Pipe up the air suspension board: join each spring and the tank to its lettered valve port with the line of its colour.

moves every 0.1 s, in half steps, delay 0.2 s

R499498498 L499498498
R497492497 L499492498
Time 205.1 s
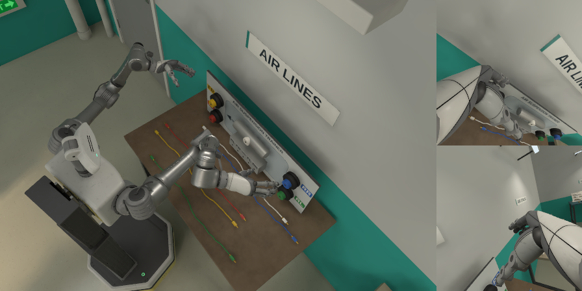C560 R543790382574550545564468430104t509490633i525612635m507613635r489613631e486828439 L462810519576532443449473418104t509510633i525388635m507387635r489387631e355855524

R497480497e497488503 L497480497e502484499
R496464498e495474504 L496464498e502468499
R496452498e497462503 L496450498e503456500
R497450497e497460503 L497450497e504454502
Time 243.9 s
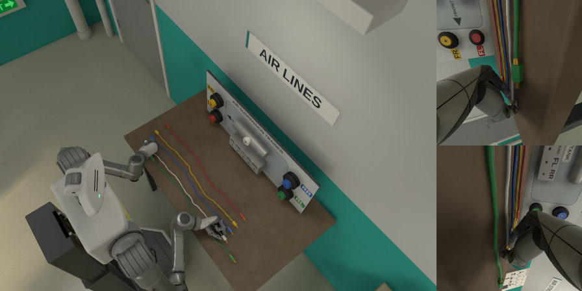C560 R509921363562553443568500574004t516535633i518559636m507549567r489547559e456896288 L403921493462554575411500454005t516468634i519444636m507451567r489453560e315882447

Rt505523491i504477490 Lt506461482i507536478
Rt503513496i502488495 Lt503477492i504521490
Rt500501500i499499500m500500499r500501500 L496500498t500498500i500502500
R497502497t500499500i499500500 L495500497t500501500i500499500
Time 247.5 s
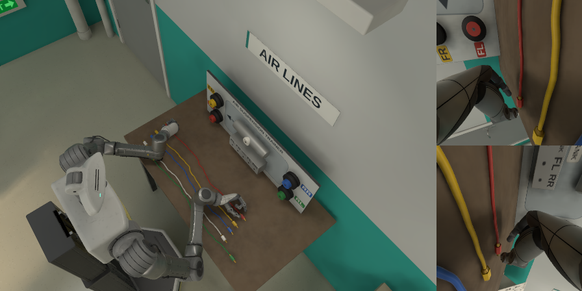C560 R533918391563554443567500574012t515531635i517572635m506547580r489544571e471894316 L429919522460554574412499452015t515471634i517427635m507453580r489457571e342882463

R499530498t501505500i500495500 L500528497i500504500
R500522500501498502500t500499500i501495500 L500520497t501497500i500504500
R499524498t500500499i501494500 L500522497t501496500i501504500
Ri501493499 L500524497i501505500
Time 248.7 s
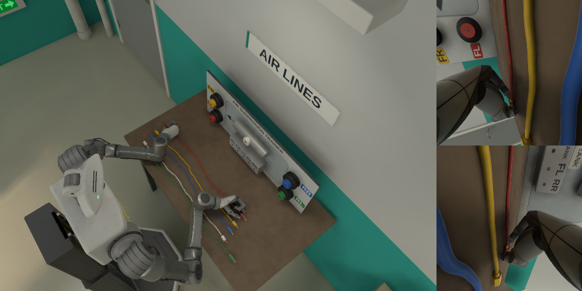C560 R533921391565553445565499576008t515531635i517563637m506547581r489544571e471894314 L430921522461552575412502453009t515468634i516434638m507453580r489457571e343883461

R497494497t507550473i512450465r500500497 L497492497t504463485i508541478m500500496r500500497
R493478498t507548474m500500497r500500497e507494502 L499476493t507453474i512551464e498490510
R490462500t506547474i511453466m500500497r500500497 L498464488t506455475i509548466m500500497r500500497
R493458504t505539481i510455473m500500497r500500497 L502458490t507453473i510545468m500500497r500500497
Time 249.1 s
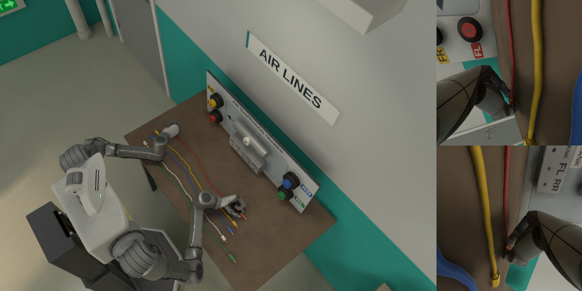C560 R532918391564554445565500576000t517538633i517561636m507547576r489544568e472894314 L430918522460553575412500453001t516464634i518441636m507453577r489457568e342883462

R494468502t503528488i509459478m500500497r500500497 L502468490t505461480i509543474m500500497r500500497
R497482500t501520493i507465484m500500497r500501497 L503482495t503471487i508539480m500500497r500499497
R500494500t501516494i506468486m500500497r500501497 Lt501480492i506533485m500500497r500499497
Rt501520493i505471487m500500497r500501497 L499498498t501482494i505530487m500500497r500499497
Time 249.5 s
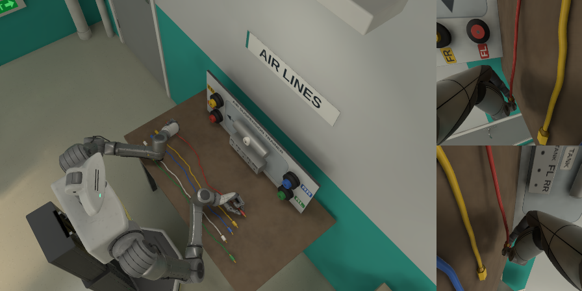C560 R531913392564554445565501576002t516535634i517559636m507547572r489545564e472893315 L431913521460554574412500453000t517462633i517438637m507453573r489456564e342882463

Rt502525491i505475489m500500497r500501497 Lt502480493i505527488m500500497r500499497
Rt502526491m500500497 Lt502477492i504525489m500500497
Rt503526491m500501498r500501499 Lt503475491m500500497r500499498
Rt503526491 Lt503475491m500499498r500498499
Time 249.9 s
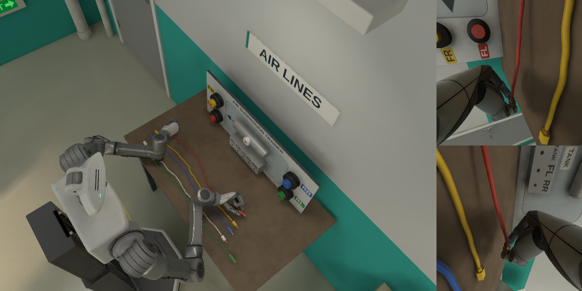C560 R532913392564554445565501576003t516534634i518558636m507548569r489546560e472893315 L431913521460554574412500453003t516466634i518441636m507452569r489455561e342881463

Rt503526491m500501499r500501500 L500500500t503475491
Rt503526491 Lt503475491
Rt503526491 Lt503475491
Rt503526491 Lt503475491
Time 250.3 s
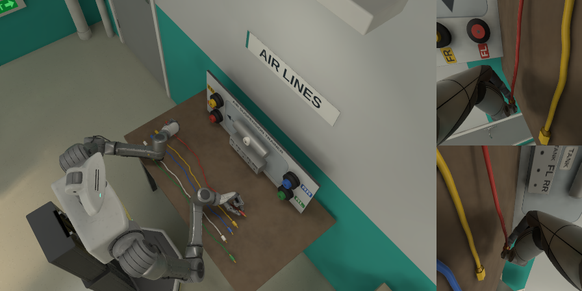C560 R532913392564554445565501576004t516534634i517558636m507549568r489547560e472893315 L431913521460554574412500453003t516466634i518441636m507452568r489453560e342881463

Rt503526491 Lt503475491
R497496500501498502500t502524492i504477490 L502496496498504501500t503477492i504523490
R495492507501492502500t502523492i504478490 L506492492497508500500t503478492i504522491
R491488515501484504500t502523492i504478491 L511484488496516501500t503478493i504521492
R488482523501476507500t502522493i503479491 L517478483493526501500t503479493
R487478529502470509500t502522493 L525478480490530500500t503479493i504520491
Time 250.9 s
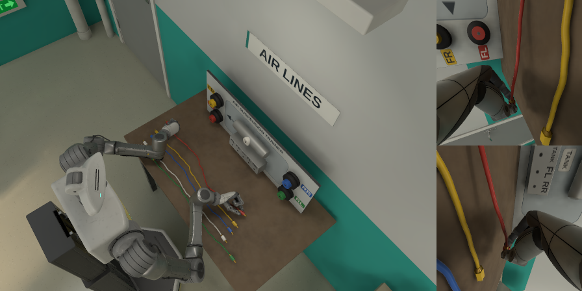C560 R531912393565555448562501579004t516534634i519558636m507549568r489547560e473893315 L432912520463555575410499457003t516466634i517441636m507452568r489453560e341880465

R487478531500468510500t502521493 L529478482490534500500t503478492i505523490
R488482536500468510500t503525491i505476489 L531476485491536502500t503474490i505526488
R490482539502466509500t503529489i505472487 L531480485491534502500t504470488i506529486e489460537
R492482538503466510500t504533487i506469485 L533482483488534502500t504467486i506532483
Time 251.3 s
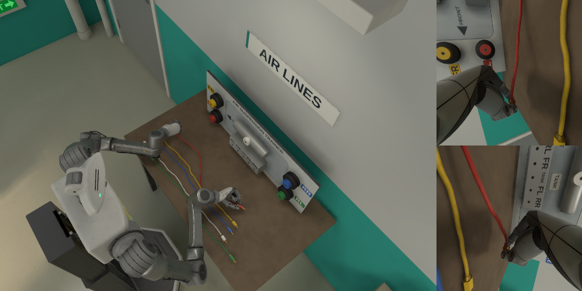C560 R529908401571560463543504590004t516534635i517558636m507549567r489547560e477891312 L438908517481559578402496479003t516465634i517441636m507451568r489453560e337874470

R493484536502466512500t504536485i507466482e536478494 L534480485488534502500t505464484i508536481
R496486537500466510500t505539482i507463479e540476496 L534482488488536502500t505461481i508539478
R495486538500466510500t505541480i508461477e540476498 L535482489490536500500t505461481i508538478
R495486538502468512500t505540480e538474500 L535482489490534500500t505461481
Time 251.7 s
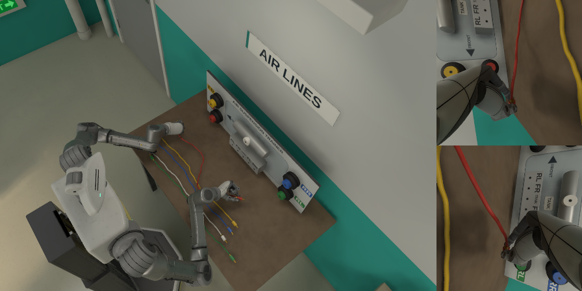C560 R527905411574565482518506598003t516534635i518558636m507549567r489547560e484887311 L446905514499565576400493505003t516465634i517441636m507451568r489453560e335865478

R498486538503468510500t505540481 L535484489488534502500t505462482
R500488538503466510500t505539481 L536484491488536502500t505462482
R499488540502466512500t505539481 L538484492488536502500t505462482
R499488540502466512500t505539481i508461477 L536484494488534502500t505462482
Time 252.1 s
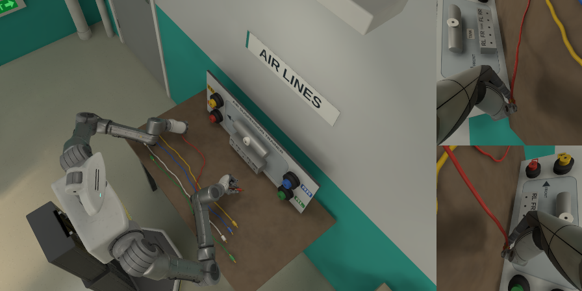C560 R526902422570571503490506599003t516535634i518558636m507549567r489547560e492881311 L456901511520571568406493535002t516465634i517441636m507451568r489453560e337854486

R500490538500466510500t505539481 L536486494488534502500t505462482
R502490540500466510500t505539481 L537486495488536502500t505462481
R503488539502466512500t505539481 L539486497488536502500t505462481
R506490536502468512500t505539481 L537488498488532502500t505462481
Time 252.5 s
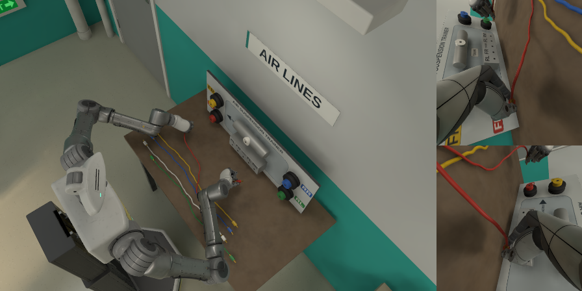C560 R526901431563575518468505595003t516535634i518558636m507549567r489547560e502872313 L464899510533576556417495555002t516465634i517441636m507451568r489453560e343838495

R508492532500472510500t505539481 L533488499490530503500t505462482
R508492529502474509500t505539481 L529488504491526502500t505462482e574400525
R511492530502476509500t505539481 L529488510494522502500t505462482e570436513
R516492529501478507500t505539481 L530490509494520502500t505462482e557486503
